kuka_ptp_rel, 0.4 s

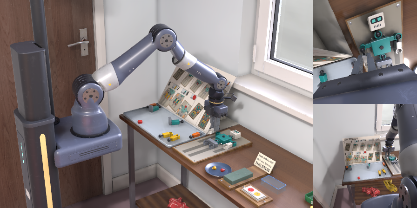R joints 13 64 62 0 54 -14, 612 -130 61, 0 0 -100, 0 -100 0, 15. Torso joints 463. Base. Camera -629 -1614 1032, 48 77 -41, 85 -53 0

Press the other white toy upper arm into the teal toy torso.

PTP_REL {A1 -0.08, A2 1.59, A3 -0.45, A4 -0.03, A5 -1.07, A6 -0.41}
GRIP(0.0)
